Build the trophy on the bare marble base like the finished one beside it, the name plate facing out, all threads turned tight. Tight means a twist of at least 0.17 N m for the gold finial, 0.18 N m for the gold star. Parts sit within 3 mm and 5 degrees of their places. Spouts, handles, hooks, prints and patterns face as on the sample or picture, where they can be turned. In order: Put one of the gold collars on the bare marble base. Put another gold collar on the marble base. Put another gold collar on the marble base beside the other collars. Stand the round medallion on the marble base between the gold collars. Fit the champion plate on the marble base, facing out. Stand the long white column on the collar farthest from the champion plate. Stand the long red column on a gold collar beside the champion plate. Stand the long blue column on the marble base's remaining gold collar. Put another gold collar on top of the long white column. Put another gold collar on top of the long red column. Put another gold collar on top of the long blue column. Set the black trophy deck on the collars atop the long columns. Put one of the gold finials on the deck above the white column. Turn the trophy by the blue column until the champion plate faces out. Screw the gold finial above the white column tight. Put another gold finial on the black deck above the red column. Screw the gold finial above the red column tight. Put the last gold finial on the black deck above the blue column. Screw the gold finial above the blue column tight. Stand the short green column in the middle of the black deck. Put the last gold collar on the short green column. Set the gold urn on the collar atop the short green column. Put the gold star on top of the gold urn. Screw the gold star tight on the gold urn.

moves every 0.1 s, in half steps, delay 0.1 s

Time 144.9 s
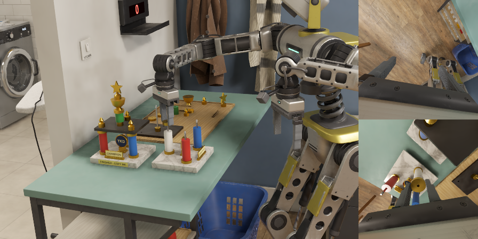C519 R482660696501600501448500586036e519607758 L570641596500600500473500596110e637596571

R500524500
R500526502
R500534502
R500538502
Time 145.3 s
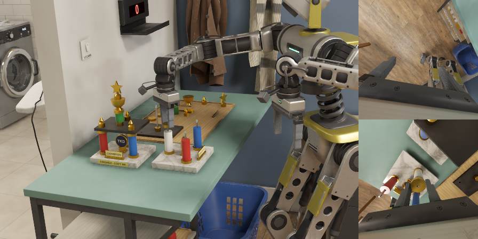C519 R482662696500600500448500586037e519608758 L570640596500600500473500596110e637596571

R500528500
hold
hold
hold
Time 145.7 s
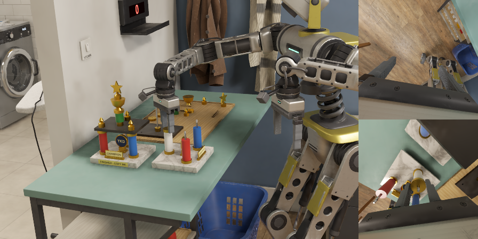C519 R482667696501600501448500586036e520610757 L570641596500600500473500596110e637596571

R500500500500500500514
hold
hold
hold
R500494500
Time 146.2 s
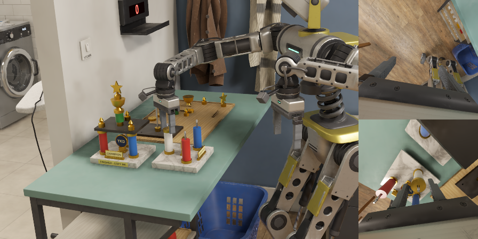C519 R482667696501600501448500586050e520610757 L570641596500600500473500596110e637596571

R498472502
R498448509
R493434530497504503500
R488436556495506507500
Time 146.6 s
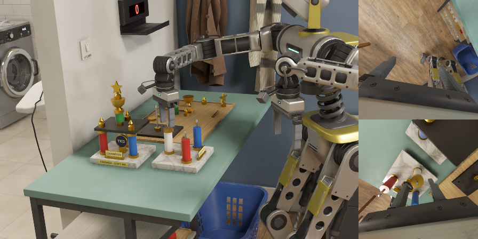C519 R482660698500600500448500586050e519607758 L570641596500600500473500596110e637596571

R483458580496508509500
R481486595496510509500
R478504601494510510500
R477510604494510512500e534498585
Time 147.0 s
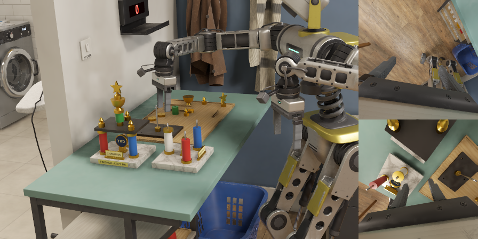C519 R478652716493600497454500589050e522604774 L570641596500600500473500596110e637596571

R477510604494510512500
R478508601494510512500
R479508603494510512500
R479508603496510511500
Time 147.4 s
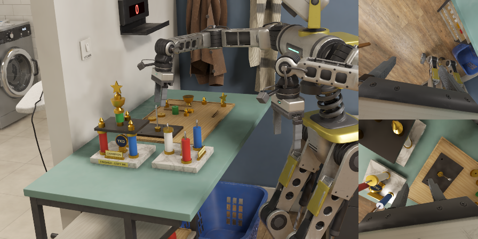C519 R473654738484598493461500592050e531604792 L570641596500600500473500596110e637596571

R479508603496510511500
R476510602496510511500
R477508604496510511500
R479508603497510513500
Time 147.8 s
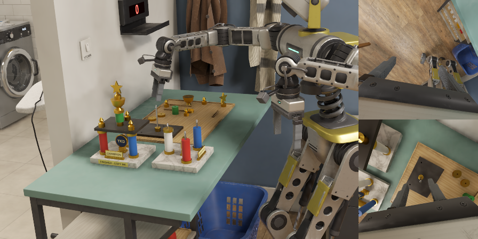C519 R468656761475597492468500595050e541604804 L570641596500600500473500596110e637596571

R479508603497510513500
R478510601497510513500
R478520600496510511500
R480532593498508511500
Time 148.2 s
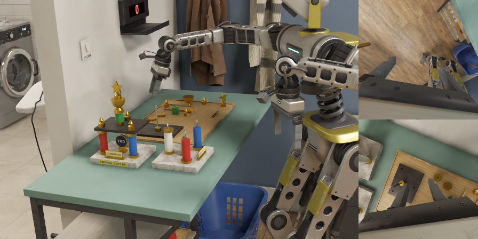C519 R463658783466593491475500597050e549604811 L570641596500600500473500596110e637596571

R484552575498506509500
R487566560500506508500
R491574539
R497572521498502502500
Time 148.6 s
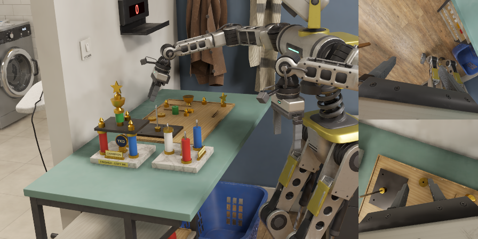C519 R460670799460591492480500598050e553606813 L570641596500600500473500596110e637596571

R498558509
R498542502e490506492
R500528500
R500518500
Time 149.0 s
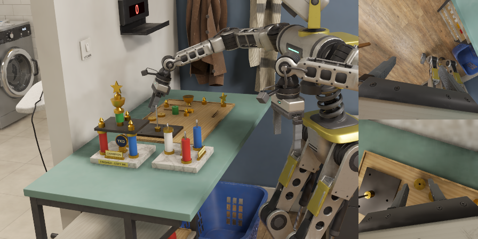C519 R460682801459591491480500598050e551610811 L570641596500600500473500596110e637596571

R502512500
hold
hold
hold
R498520500
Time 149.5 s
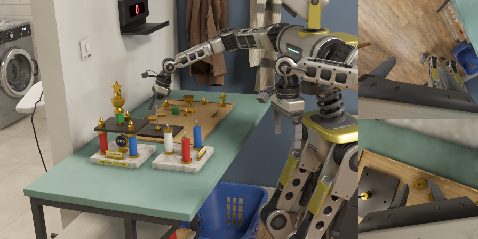C519 R460684801459591492480500598050e550610811 L570641596500600500473500596110e637596571

R498540498
R500542498
R500528500502500502500
R500514502
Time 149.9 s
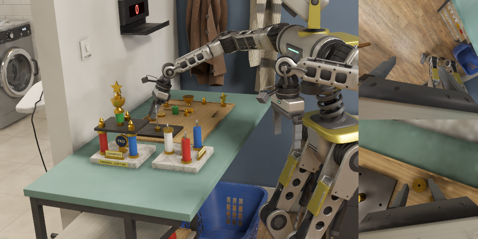C519 R459690800459591491480500598050e548613809 L570641596500600500473500596110e637596571

hold
hold
R500500500500500500460
R500500500500500500460
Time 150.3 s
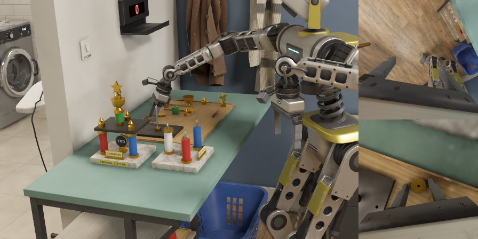C519 R459692801458591492480499598050e548613809 L570641596500600500473500596110e637596571

R500500500500500500463
hold
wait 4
R500472498
R501442496
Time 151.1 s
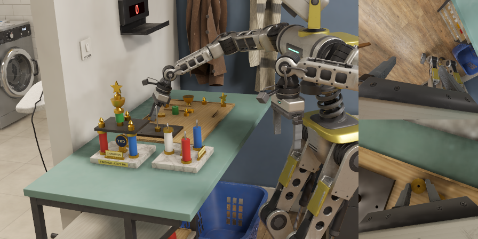C519 R459692801459591492480499598037e548613809 L570641596500600500473500596110e637596571

R504416489
R507408476
R512408456
R518420436498498500500
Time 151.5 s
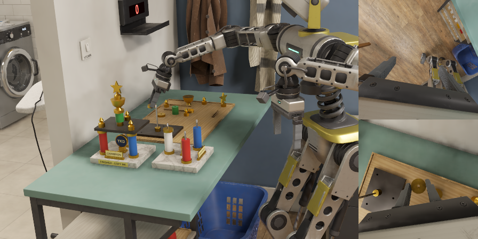C519 R460673797458591493481499598037e552607813 L570641596500600500473500596110e637596571

R523436421498496500500
R526450410500496498500
R527462403500496498500
R529468401500496500500
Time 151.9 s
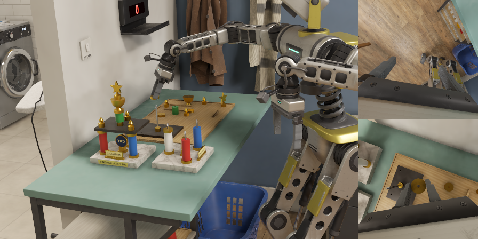C519 R466660779459591491478500598037e554604814 L570641596500600500473500596110e637596571

R529470401500496500500
R529470401500496498500
R529470401500496498500e466496475
R529470401500494500500e465494473
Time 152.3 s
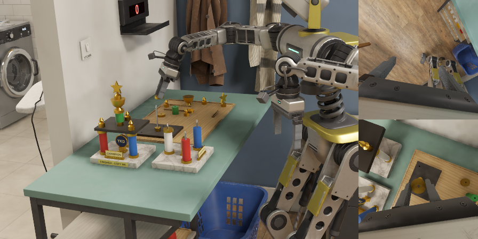C519 R472653757459591490476499597037e550604811 L570641596500600500473500596110e637596571

R528472399e459498466
R528476399498496500500e456500459
R530480399500496500500
R530482399500496500500
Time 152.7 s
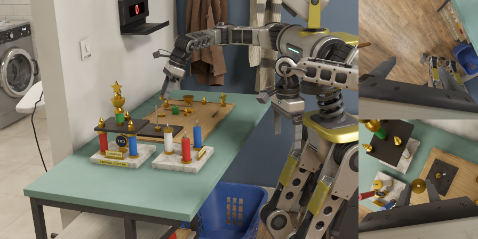C519 R478648736459591489472500596037e541603804 L570641596500600500473500596110e637596571

R530484397500496498500
R530488397500494498500
R530492397
R530496399498496500500
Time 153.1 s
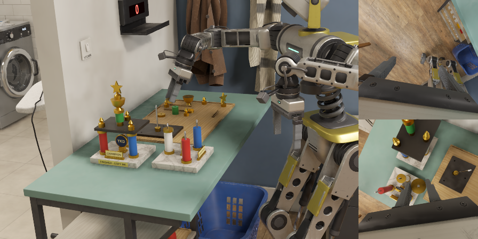C519 R485645713460591488469499595037e530604790 L570641596500600500473500596110e637596571

R530498397498496500500e464498416
R530502397500494500500e468492413
R532506396e474496412
R531512401500496500500e481504408
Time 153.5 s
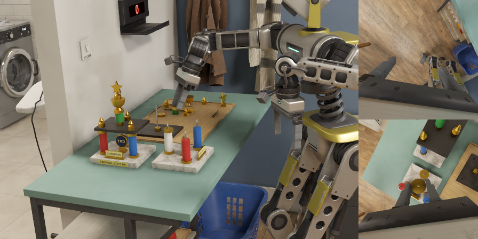C519 R492645691461591486466500594037e522603772 L570641596500600500473500596110e637595571

R524524418e489512427
R519540440498496500500e497524443
R511544467e501526469
R503538487e502516489
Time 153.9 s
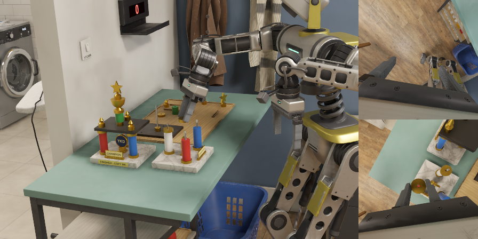C519 R497651675461591485464500593037e519606756 L570640596500600500473500596110e637596571

R500532498e502514498
R500520500500500500500
R500512500
hold
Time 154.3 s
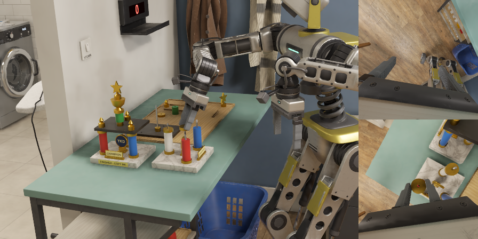C519 R497657674461591485464500593037e519609754 L570641596500600500473500596110e637596571

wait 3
R500502502
R500506502
R500510502
R500514502
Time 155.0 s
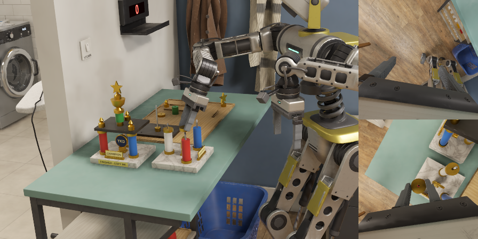C519 R497658674461591485464500593037e520610755 L570641596500600500473500596110e637596571

R500518500
R500520500
R500522500
R500524500
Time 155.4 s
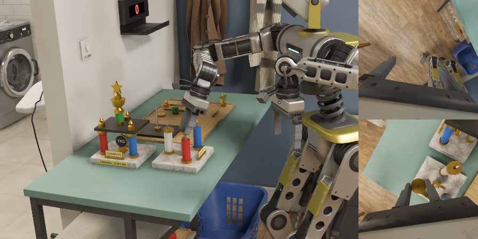C519 R497661674461591485464500593037e520612755 L570641596500600500473500596110e637596571

R500522500
R500518500
R500510500
hold
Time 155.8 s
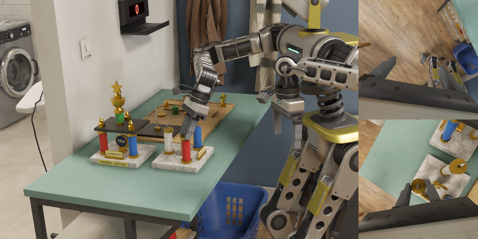C519 R497666674461591485464500593037e520614755 L570641596500600500473500596110e637596571

hold
R500500500500500500513
hold
hold
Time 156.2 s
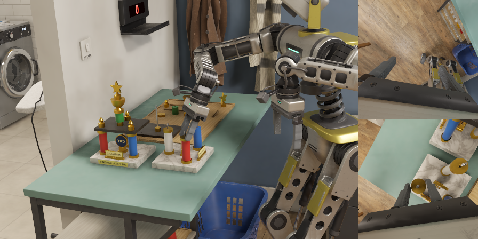C519 R497666674461591485464500593050e520614755 L570641596500600500473500596110e637596571

hold
R500496500
R501472504
R501450514
R501450547503500495500
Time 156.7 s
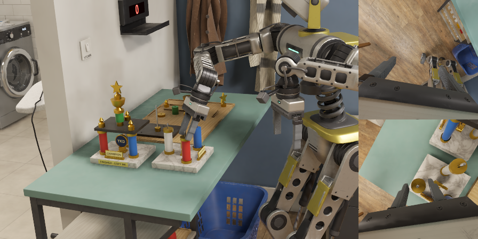C519 R497664674461591485464500593050e520613755 L570641596500600500473500596110e637596571

R502464582505500493500
R503480602502500491500
R504492608502500491500
R505498610504500491500
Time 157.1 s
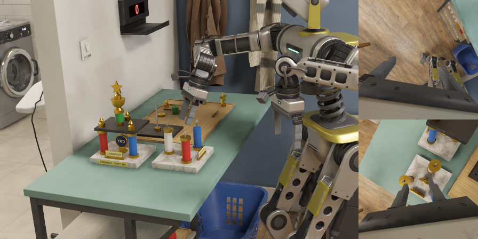C519 R497656690464592486464500593050e522609769 L570641596500600500473500596110e637596571

R505500610504500491500
R503502610504502491500
R503504610504500491500e552484584
R502506608504500491500e557484579
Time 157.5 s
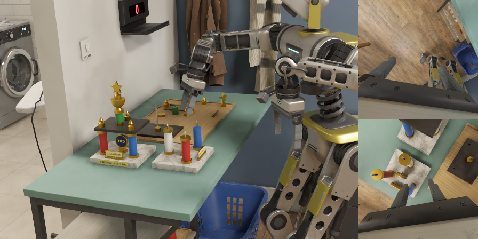C519 R498655714470595488464500593050e530607790 L570641596500600500473500596110e637596571

R504506608504500491500e562484574
R505510610504500491500
R505510610504500491500
R503512610504500491500
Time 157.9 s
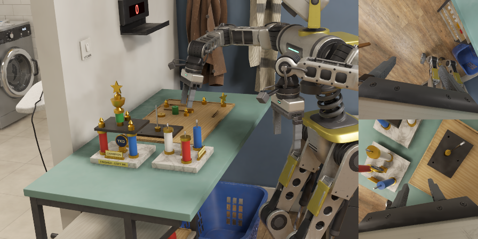C519 R499657737477597491464500593050e544604807 L570641596500600500473500596110e637596571

R502512608504500491500
R504514608504500491500
R504516608504500491500
R504518608505502493500
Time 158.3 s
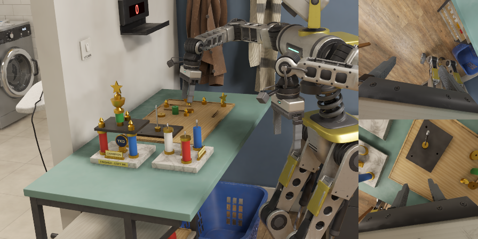C519 R500660761484598493464500593050e558601817 L570641596500600500473500596110e637596571

R504520608505502493500
R504522608504500491500
R504522608504500491500
R504524608504500491500
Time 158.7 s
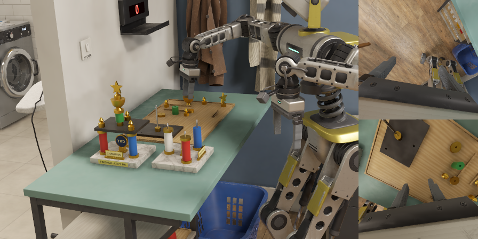C519 R501664785490599496464500593050e569599822 L570641596500600500473500596110e637596571

R504526606505500493500
R503528604505500493500
R503530602505500493500
R503542584503500493500
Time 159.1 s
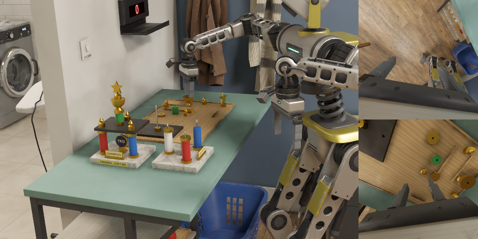C519 R502669808496600499464500593050e572597823 L570641596500600500473500596110e637596571

R503552559503500495500
R499550533
R499542513
R500530500500498500500
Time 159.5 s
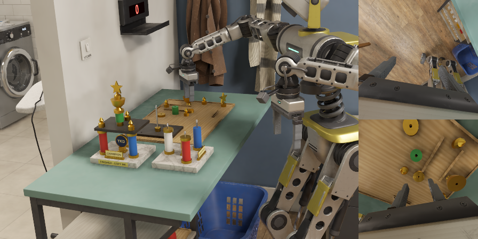C519 R502679822500600500465500594050e570599822 L570641596500600500473500596110e637596571

R500520500
R500512500500500500500
hold
hold
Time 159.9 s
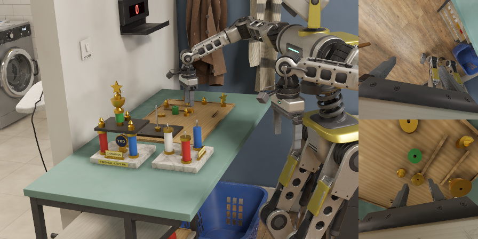C519 R502684822500600500464500593050e568600821 L570641596500600500473500596110e637596571

hold
R500514498
R502528498
R502532500
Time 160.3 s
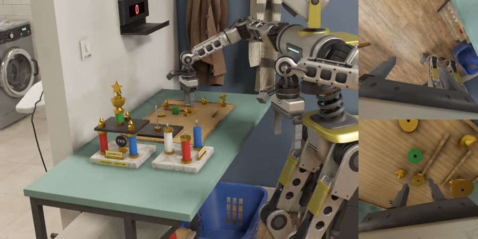C519 R502687822500600500464500593050e568601821 L570641596500600500473500596110e637596571

R500528500
R500522498
R500516500
hold
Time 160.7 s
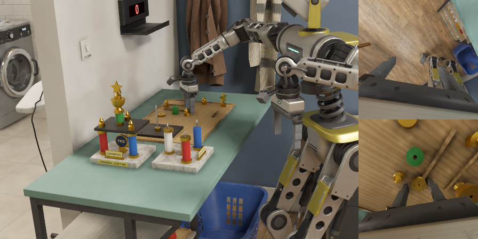C519 R502692822500600500464500593050e566602820 L570641596500600500473500596110e637596571

R500502500
R500500500500500500460
R500500500500500500460
R500500500500500500460
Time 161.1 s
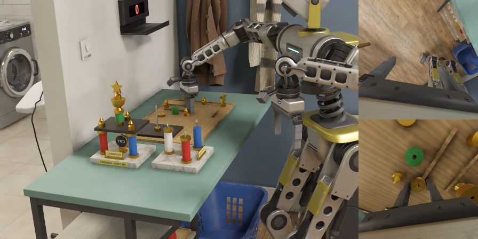C519 R502693822500600500464500593037e565603820 L570641596500600500473500596110e637596571

R500500500500500500490
R500500500500500500490
R500500500500500500490
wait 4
R500472498
R500446490
R502434463
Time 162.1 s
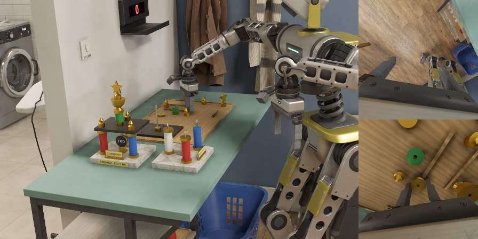C519 R502689821500600500464500593036e566602821 L570641596500600500473500596110e637596571

R503440432
R504452411
R506464400
R505470396
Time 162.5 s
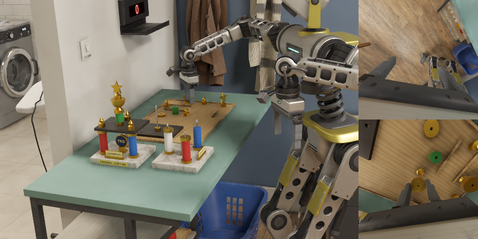C519 R503677806500600501464499593036e570599822 L570641596500600500473500596110e637596571

R504470394
R504470394
R507470396
R505470396e457506481 Le500502500
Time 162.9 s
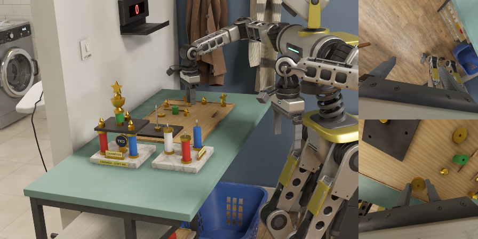C519 R504670783500600501464499593036e565601820 L570641596500600500473500596110e637596571

R505470396
R505468396
R507472396
R505470396
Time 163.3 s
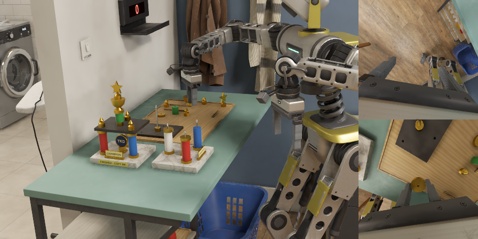C519 R505664761500600501464499593036e555602815 L570641596500600500473500596110e636596571

R505470396
R505470396
R505470396e433498431
R505468396
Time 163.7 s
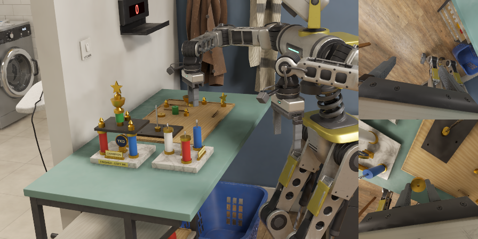C519 R506657738500600501464499593036e541604804 L570641596500600500473500596110e637596571

R505470396
R505470396
R505474398
R504490409
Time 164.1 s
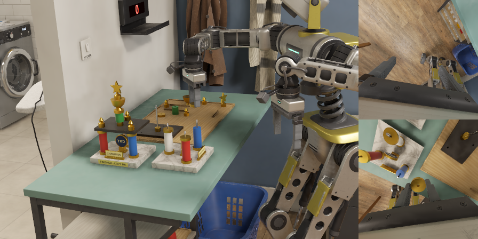C519 R507650715500600501464499593036e528603787 L570641596500600500473500596110e636596571

R504512427
R503528458
R501534485
R500530498
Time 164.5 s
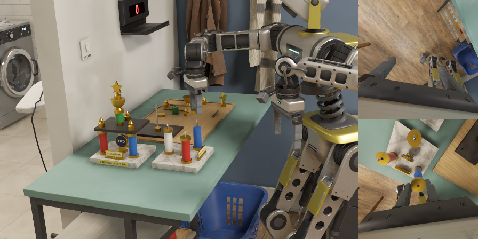C519 R508653702500600501464499593036e522604773 L570641596500600500473500596110e636596571

R500522500
R500512500
hold
hold
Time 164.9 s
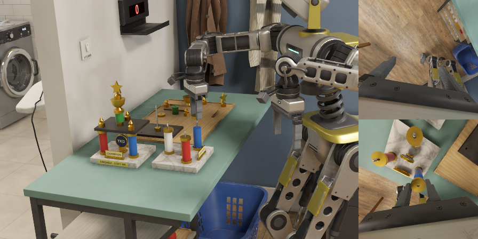C519 R508657702500600500464500593036e522607773 L570641596500600500473500596110e636596571

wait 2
R500504500
R500508502
R500512502
R500514500
R500518500
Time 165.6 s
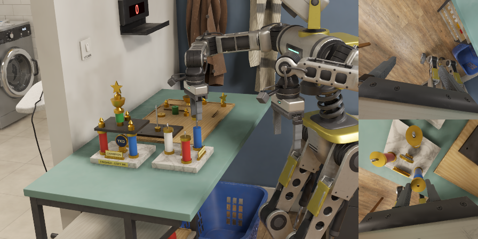C519 R508659702500600500464500593036e522607773 L570641596500600500473500596110e636596571

R500520500
R500524500
R500526500
R500522500
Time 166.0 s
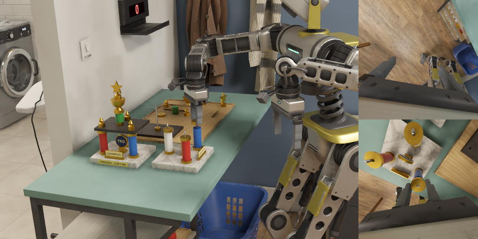C519 R508663702500600500464500593036e523609773 L570641596500600500473500596110e636596571

R500516500
R500508500
hold
hold
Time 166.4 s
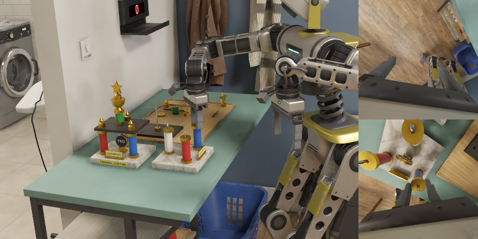C519 R508667702500600500464500593036e523611773 L570641596500600500473500596110e636596571

R500500500500500498514
hold
hold
hold
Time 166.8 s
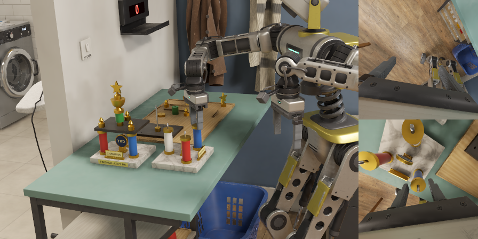C519 R508667702501600500464500593050e523611773 L570641596500600500473500596110e636596571

R500486502
R497458505
R483444524
R462450556
